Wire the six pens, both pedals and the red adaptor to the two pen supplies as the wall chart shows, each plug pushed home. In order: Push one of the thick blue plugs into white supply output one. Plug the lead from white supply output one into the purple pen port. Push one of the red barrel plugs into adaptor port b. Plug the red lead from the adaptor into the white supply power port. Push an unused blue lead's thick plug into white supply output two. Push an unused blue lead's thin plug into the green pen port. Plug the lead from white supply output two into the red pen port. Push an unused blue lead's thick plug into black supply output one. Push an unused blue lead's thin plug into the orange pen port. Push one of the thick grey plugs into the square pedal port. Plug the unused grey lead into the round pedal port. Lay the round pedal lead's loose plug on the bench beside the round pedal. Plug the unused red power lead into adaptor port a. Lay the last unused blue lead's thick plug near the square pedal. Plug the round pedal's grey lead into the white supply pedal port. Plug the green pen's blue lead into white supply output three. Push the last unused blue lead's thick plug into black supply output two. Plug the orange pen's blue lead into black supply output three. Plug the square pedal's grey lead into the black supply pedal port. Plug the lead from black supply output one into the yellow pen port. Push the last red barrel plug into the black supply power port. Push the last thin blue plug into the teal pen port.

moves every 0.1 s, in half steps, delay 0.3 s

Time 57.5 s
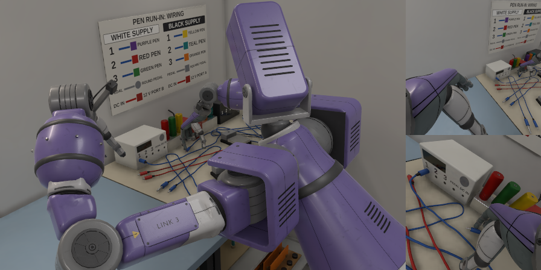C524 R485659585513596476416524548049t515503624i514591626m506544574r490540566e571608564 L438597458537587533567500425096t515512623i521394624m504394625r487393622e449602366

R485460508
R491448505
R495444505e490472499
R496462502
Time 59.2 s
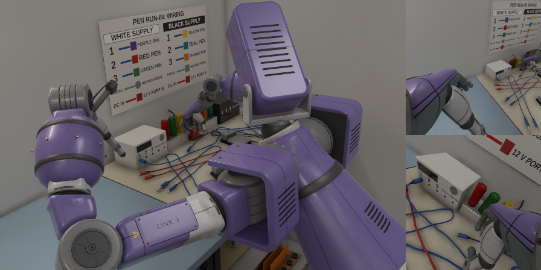C524 R485651592506598484414513549018t516523606i517569608m506544574r490540566e574605564 L437597458537587533567500425096t515512623i521394624m504394625r487393622e449602366

R514514514509500509500t499497500i500498500m499500500r499500500
R514516516509500509500t501502500m500500501r500500501
R514514514507500507500t501505499i501496500m500500499r500501500
R509510509t501501500i500501500m500500501r500500501
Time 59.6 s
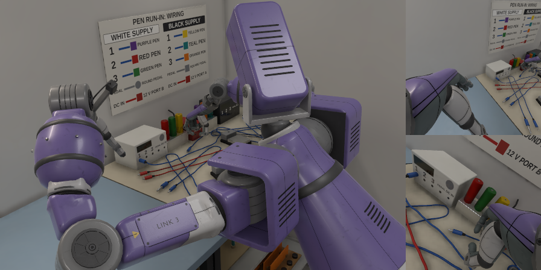C524 R487654595500600490413505549010t517528606i518562606m506544573r490540565e579607564 L437597458537587533567500425096t515512623i521394624m504394625r487393622e449602366

Rt500500501
Rt500499501m500500501
hold
R496500498500498500500
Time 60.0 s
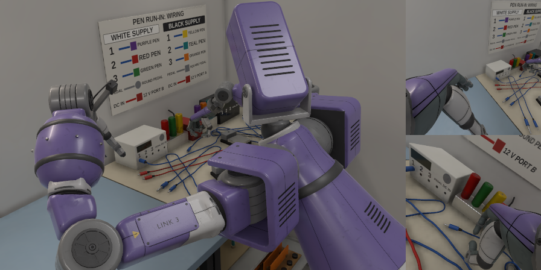C524 R489656598497600493413500549010t518529606i518564607m506543574r490540566e582608564 L437597458537587533567500425096t515512623i521394624m504394625r487393622e449602366

R481510490500488500500
R465520480500476500500
R459526475500470500500
R463526476500470500500
R474526483500476500500
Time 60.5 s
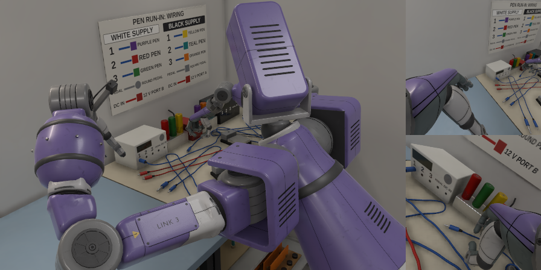C524 R487657596497600493410500544010t518529606i518565607m506543574r490540567e579609564 L438597458537587533567500425096t515512623i521394624m504394625r487393622e449602366

R482526488500482500500e480504500
R489522491e490504499
R495520495e494504501
R500518496e500506500
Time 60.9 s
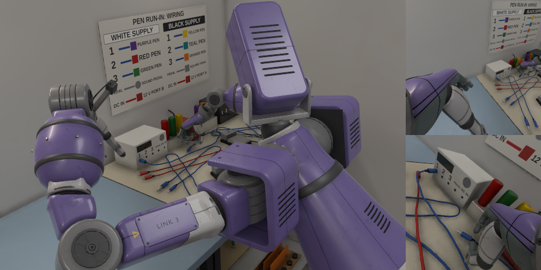C524 R480663592499600493403501526010t518529606i518565607m506543574r490540567e573612564 L437597458537587533567500425096t515512623i521394624m504394625r487393622e449602366

R500512498
hold
R500502500
Rt500499500
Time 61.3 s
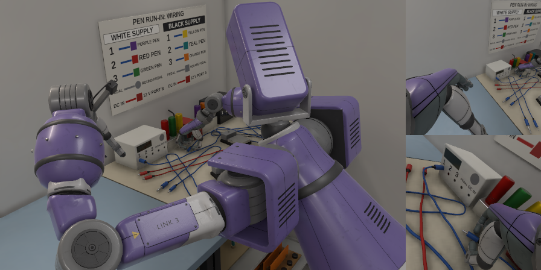C524 R479667591499600493403501524010t518529606i518565607m506543574r490540567e572613564 L437597458537587533567500425096t515512623i521394624m504394625r487393622e449602366

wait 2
Ri500500501
Rt500505500i500496500
R500502500
R500504500i500495500
Ri500496501
Rt500502500i500496501
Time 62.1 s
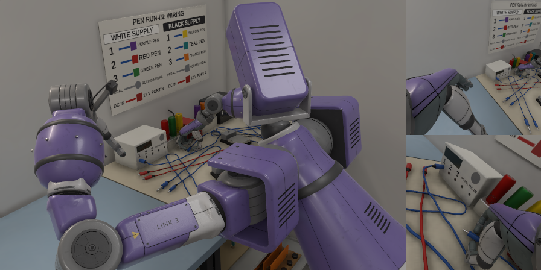C524 R479667591499600493403501524006t518532606i518562607m506543574r490540567e572613564 L437597458537587533567500425096t515512623i521394624m504394625r487393622e449602366

Rt500502500i501495500
Rt500503500i501495500
Rt500499500i500499500r500500499
Rt501508496i501492496m500500498r500500498
